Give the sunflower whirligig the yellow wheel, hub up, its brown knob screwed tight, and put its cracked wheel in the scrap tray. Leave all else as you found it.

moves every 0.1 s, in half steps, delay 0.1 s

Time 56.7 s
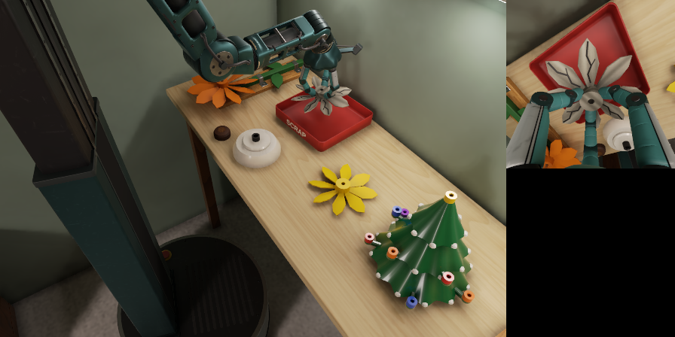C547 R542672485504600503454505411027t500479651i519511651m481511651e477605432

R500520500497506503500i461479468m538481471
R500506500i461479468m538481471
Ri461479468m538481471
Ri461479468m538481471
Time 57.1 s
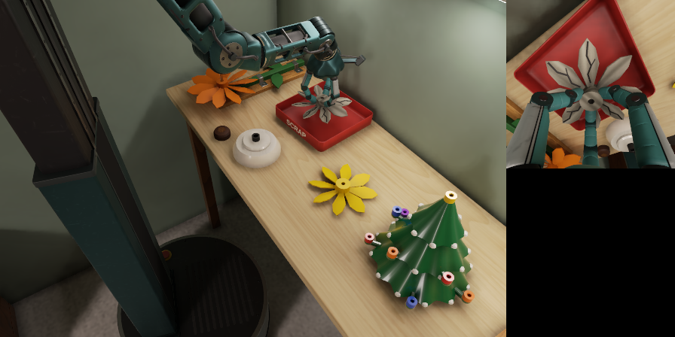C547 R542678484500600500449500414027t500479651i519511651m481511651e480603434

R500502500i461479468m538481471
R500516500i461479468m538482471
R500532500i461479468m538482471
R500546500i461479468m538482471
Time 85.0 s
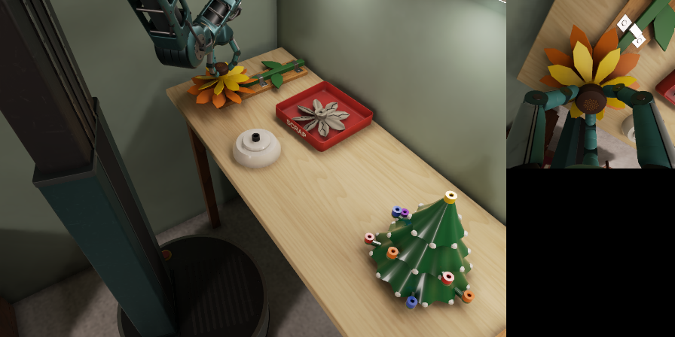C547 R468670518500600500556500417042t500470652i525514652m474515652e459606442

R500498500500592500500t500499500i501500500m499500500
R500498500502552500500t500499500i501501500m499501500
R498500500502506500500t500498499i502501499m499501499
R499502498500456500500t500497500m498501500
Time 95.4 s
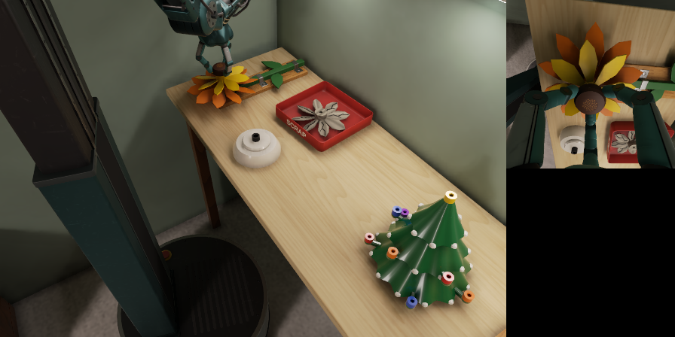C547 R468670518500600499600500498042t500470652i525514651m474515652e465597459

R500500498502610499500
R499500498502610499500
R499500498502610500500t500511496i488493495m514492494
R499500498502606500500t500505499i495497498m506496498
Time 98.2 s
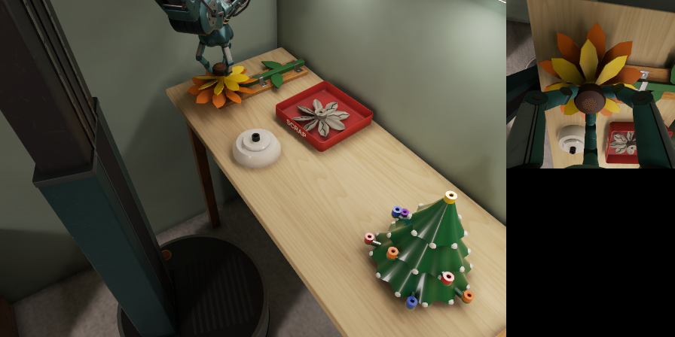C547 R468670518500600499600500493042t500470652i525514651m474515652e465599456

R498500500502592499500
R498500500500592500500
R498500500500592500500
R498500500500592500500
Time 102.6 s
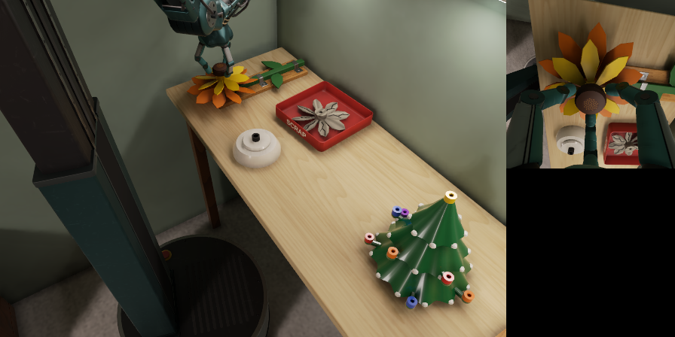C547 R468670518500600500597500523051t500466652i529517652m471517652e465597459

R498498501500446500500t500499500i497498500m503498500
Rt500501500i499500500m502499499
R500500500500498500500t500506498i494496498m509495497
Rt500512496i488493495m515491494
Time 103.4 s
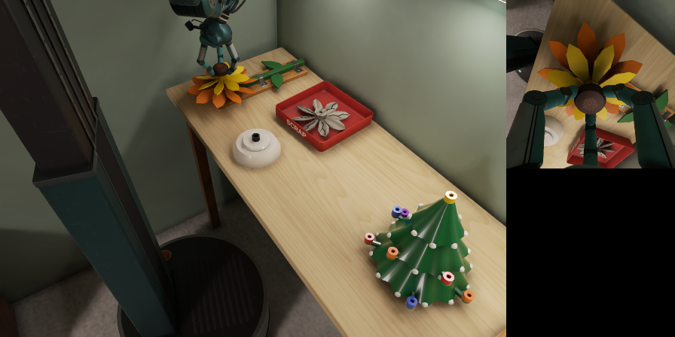C547 R468670518500600500591500542042t500470651i525514651m474515652e466593465

R500500500502592500500i487493495
R500500500502594500500
R498498500500592500500
R498500500500592500500
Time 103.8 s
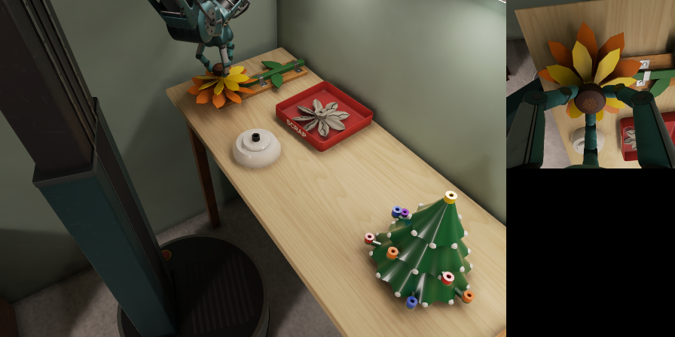C547 R468670518500600500597499474042t500470651i525514651m474515652e463601452

R498500500502592500500
R498498500502592500500
R498500500500592500500
R500500502500592500500t500507498i491495497m510494496
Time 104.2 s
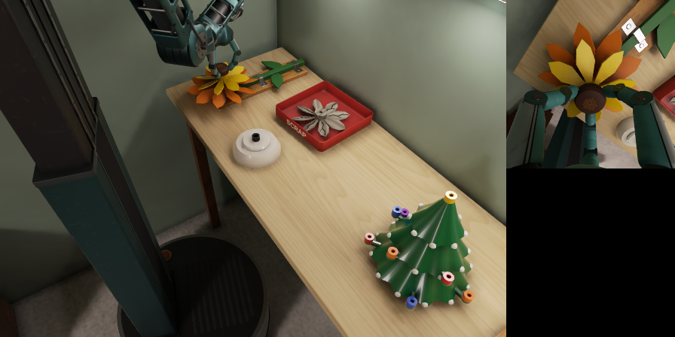C547 R468670518500600500564500423042t500470651i525514651m474515652e460606443

R500500502500592498500t500502499i498499499m503499499
R498498501500580498500t500499500i501500500m499500500
R500498502500544498500t500498500i501501500m499501500
R500500502500500498500t500498500i501501500m498501500
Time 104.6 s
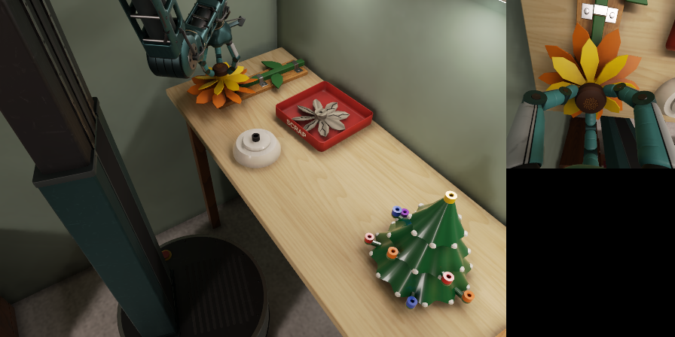C547 R468670518500600500507500400046t500469652i528516652m472516652e455608436

R500502500500452500500t500497500i501500500m498501500
R502502499498418500500t500498500
R502500499500400500500i500500499
R500500500500392500500
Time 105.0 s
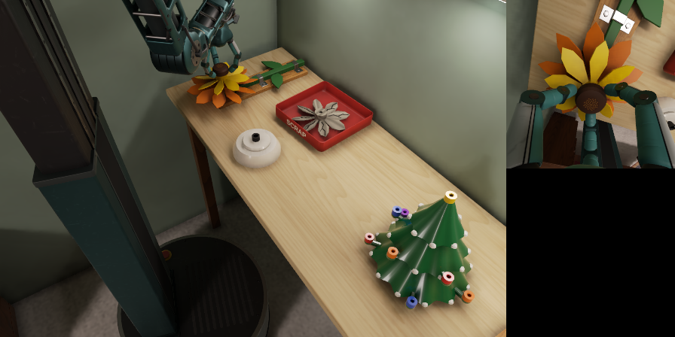C547 R468670518500600500547499412050t500466652i529517652m471517652e457607438

R501500502500390500500t500499500i501501500m499501500
R501500502500390500500i502501501
R502500500500390500500t500498501i502501501
R500500500500390500500t500501501i500500501m502499500
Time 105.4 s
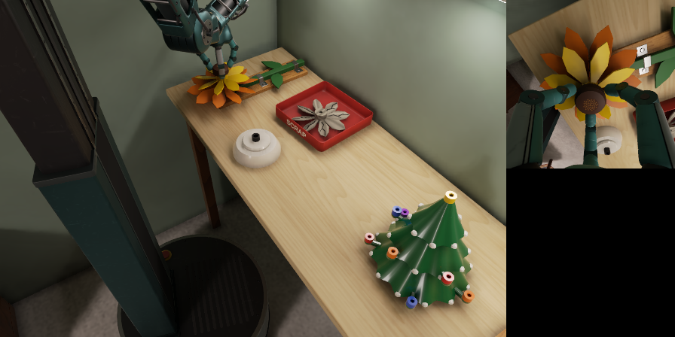C547 R468670518501600501599499486053t500465652i530517652m469518652e464600454

R500498500498390500500t500504500i496498500m504498500
R500498500498396500500t500505500i496498500
R498498501498434501500t500505500i496498500m504498500
R498500500500482502500t500503499i497498499m503498499
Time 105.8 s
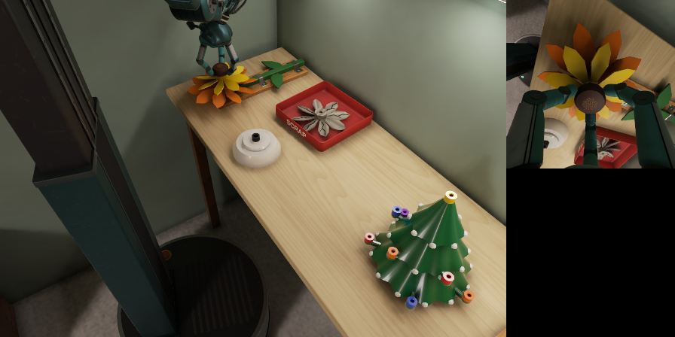C547 R468670518500600500586500550046t500468653i527516652m473516652e465593465

R502500500500540500500t500507498i492495497m509495497
R502500500500586498500t500512495i486492494m516491493
R502500499500606500500i486492494m516491493
R500500498502612500500
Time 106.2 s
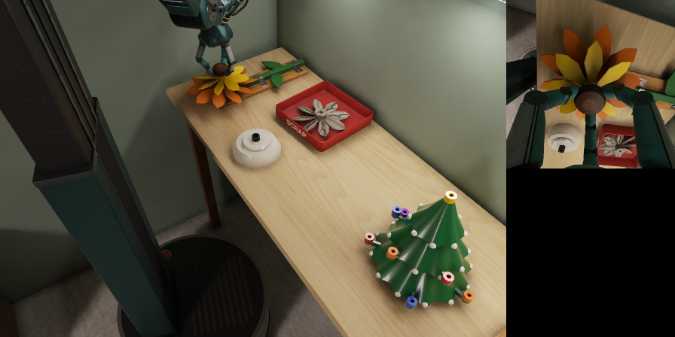C547 R468670518500600500600500505042t500470652i525514651m474515652e465597458

R500498498500612500500
R500498498500610500500
R499498498502612500500
R499498498502610499500t500509497i489494496m512493495
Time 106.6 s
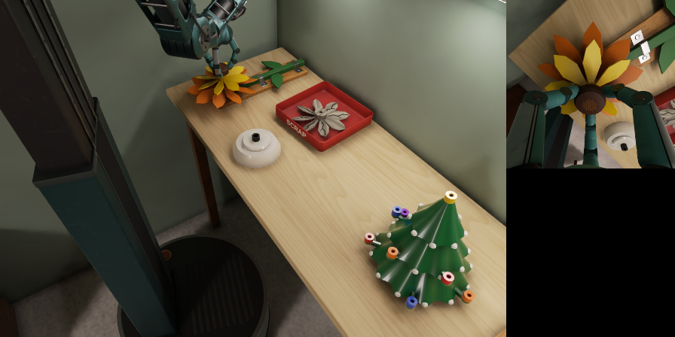C547 R468670518500600499570499429042t500471652i525514651m474515652e460605444

R499498498502604499500t500503499i496498499m505497499
R498498500502600499500t500499500i501500500m499500500
R498498501502572500500t500499500m499501500
Rt500498500i501501500m498501500
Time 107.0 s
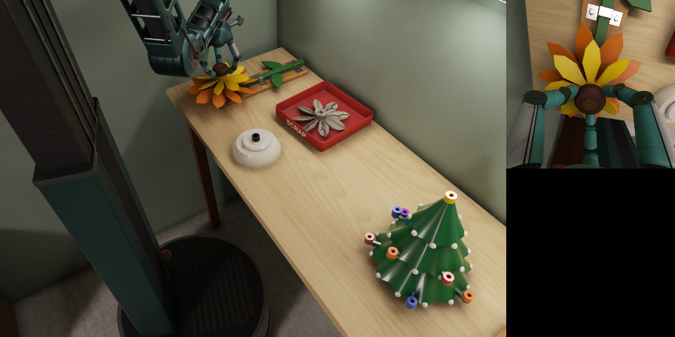C547 R468670518500600500509500400045t500469652i527515652m473516652e455608436

R498500500500480498500t500498500i501501500m498501500
R499500498500436498500t500498500m498501500
R500500500500408500500i501500499
R501500502500396500500t500499500
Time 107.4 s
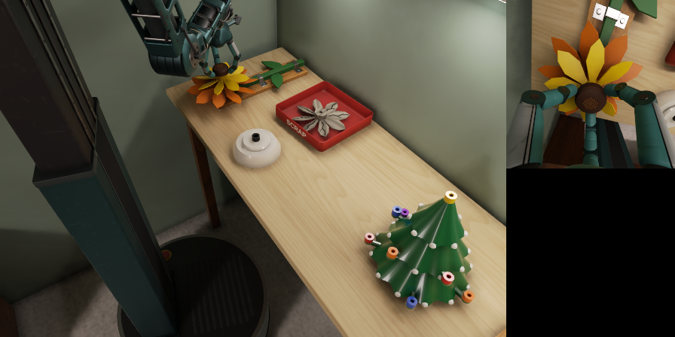C547 R468670518500600500546500411049t500467652i528516652m471517652e457607439

R501500502500392500500i501501500
R502500500500390500500
R502500500500390500500
R501498502500390500500t500499500i501501500m499500500
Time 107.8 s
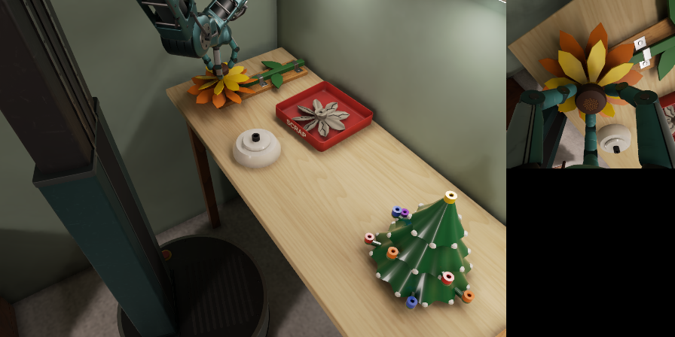C547 R468671518501600500596499474051t500466652i529517652m470517652e463601452

R500498502500390500500t500503501i498499501m503498501
R500500500498390500500i497498501m504498501
R500500500498408501500t500504500m504498500
R498498500498450501500t500501499i499500499m502499499
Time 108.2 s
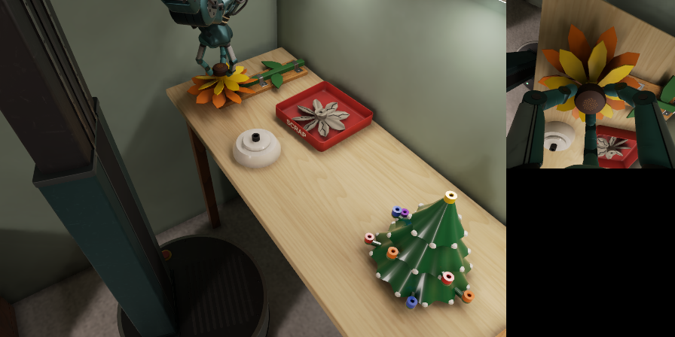C547 R468670518500600500587500549047t500469653i527516653m472516653e466591467

Rt500505498i494497498m508496497
Rt500510497i488493495m514492494
R500498500t500513496i484491494m518490493
R500498502500514500500m517490493
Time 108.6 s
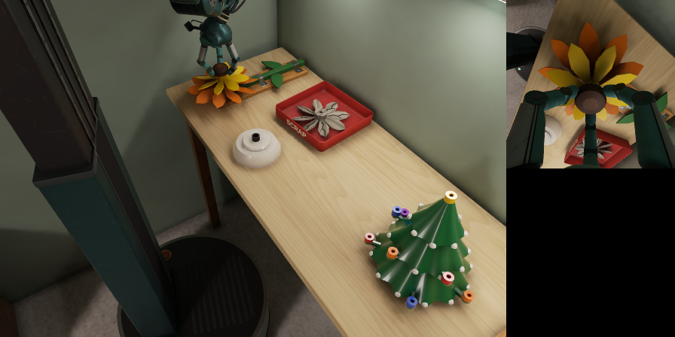C547 R468670518500600500584500555042t500471652i526515652m474515652e466590468

R500498502500550498500t500511496
R500498500502580499500i486492494
R500498500502592500500
R500500500502592500500
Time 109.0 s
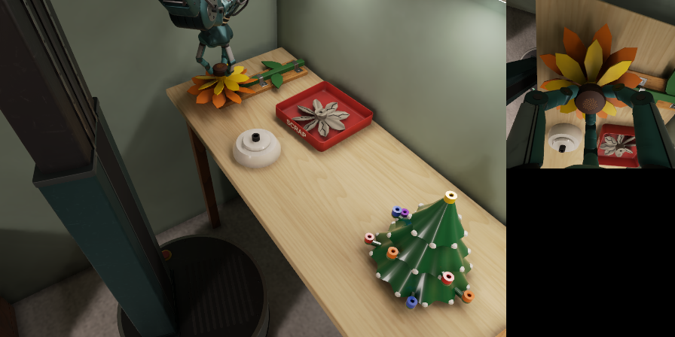C547 R468670518500600500600500507042t500471652i525514652m474515652e465597459

R500498500500592500500
R500498500500592500500
R498500500500592500500
R498498500502592499500
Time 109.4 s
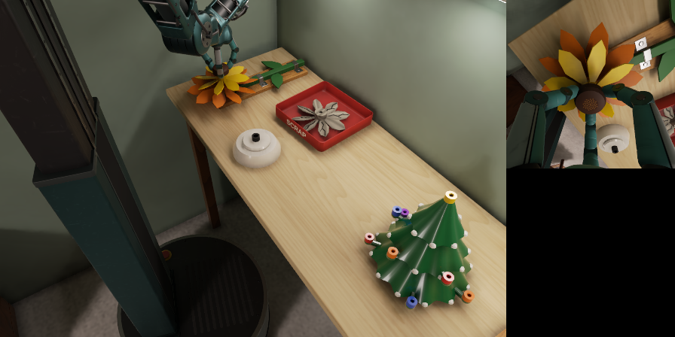C547 R468670518500600499586500448042t500471652i525514652m474515652e462603449

R498498500502592499500
R500500502500592500500t500507498i492495497m510494497
R500500502500592500500t500501500i499499500m502499500
R498498501500578498500t500499500i501500500m499500500
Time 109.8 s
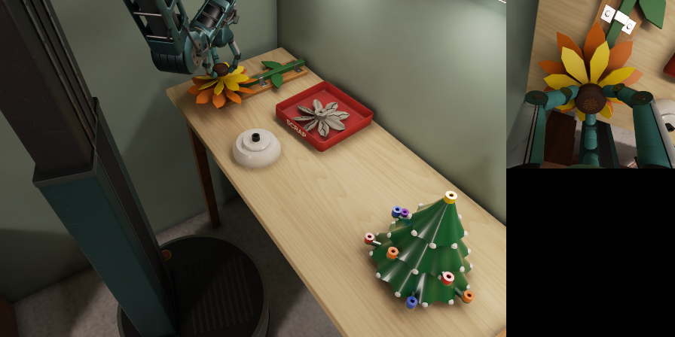C547 R468670518500600500524500403043t500470652i526515652m473515653e456608437

R500500502500540498500t500498500i501501500m499501500
R500500500500494500500i501501499m499501499
R500502498498448500500t500497500i501501500m498501500
R500502498498416500500t500497500i502501500m498501500
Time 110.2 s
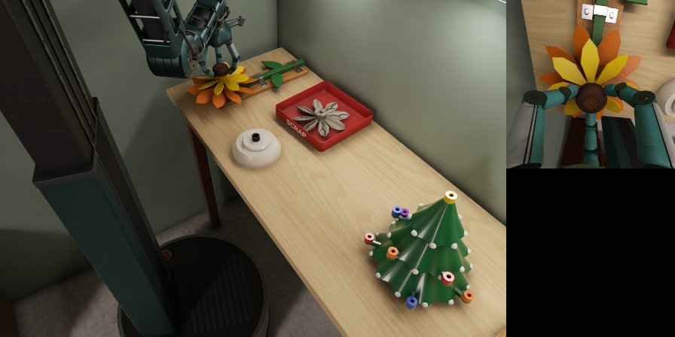C547 R468670518500600500524500403048t500468652i528516652m471516652e456608437

R500500500500400500500i502501500m498501500
R502500500500392500500
R501500502500390500500t500499500
R500500502500390502500t500499500
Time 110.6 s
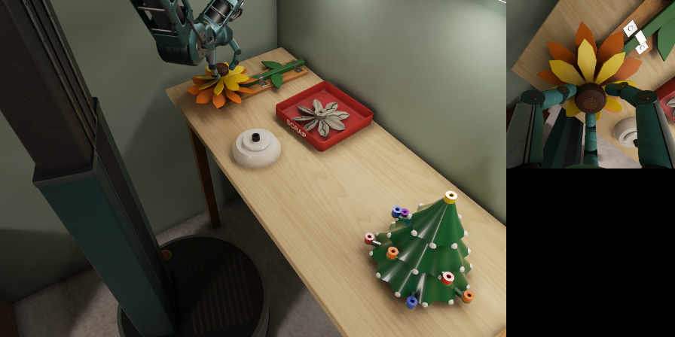C547 R468670518501600500586499449052t500466652i530517652m470517653e461604447

R502500500500390502500t500499500
R502500500500390500500t500502500i498499500m503499500
R500500500500390500500t500504500i496498500m504497500
R498498500498398500500
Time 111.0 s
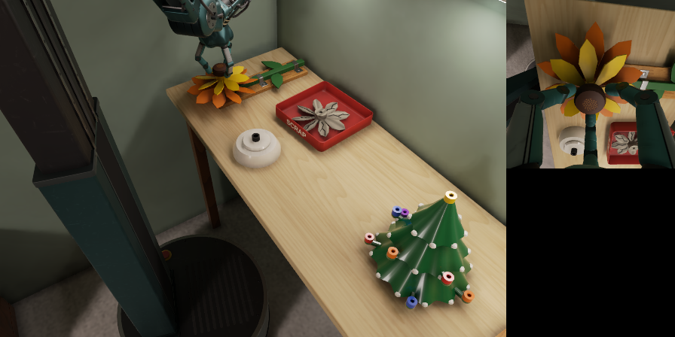C547 R468671518500600501598499519051t500466652i529517652m471517653e465597458

R498498501498438500500t500504500i496498500m504498500
R500498502500488500500t500502499i497498499m504498498
R502500500500546500500t500507498i491495497m510494496
R502500500500590500500t500512496i486492494m517490493
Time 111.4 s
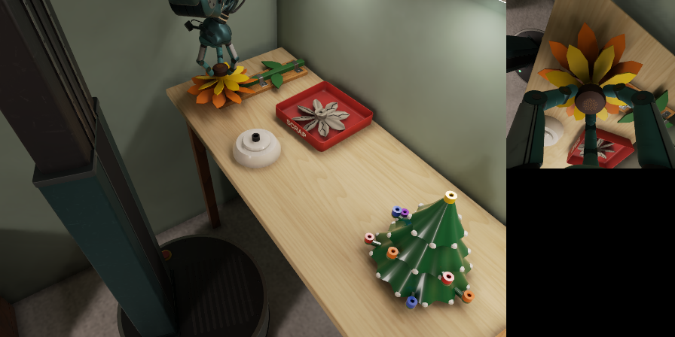C547 R468670518501600500591500541044t500469652i525515652m473515652e466593465

R500500498500608500500t500512496
R500500498502610500500m516491493
R499500498502610500500
R499500498502610500500
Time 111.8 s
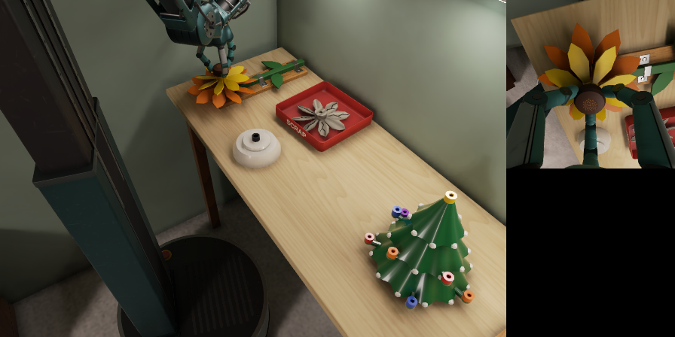C547 R468671518500600499592500461042t500470652i524514651m474515652e463602450

R499500498500610500500
R498500500500610498500t500508497i490494496m512493495
R498500500500604498500t500503499i497498499m504498499
R496498499502598499500t500499500i501500500m499500500
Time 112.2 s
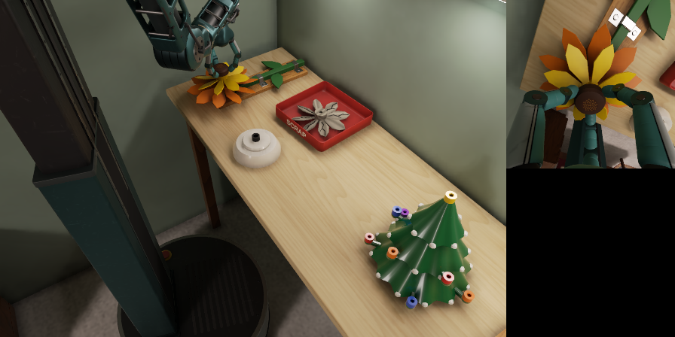C547 R469671518500600499535499406042t500470652i525514651m474515652e457607439

R498498501502566499500t500499500i501501500
R498500501t500498500i501501500m498501500
R500500500500474498500t500497500i501500500m498501500
R500500498500432500500i501501500m498501500
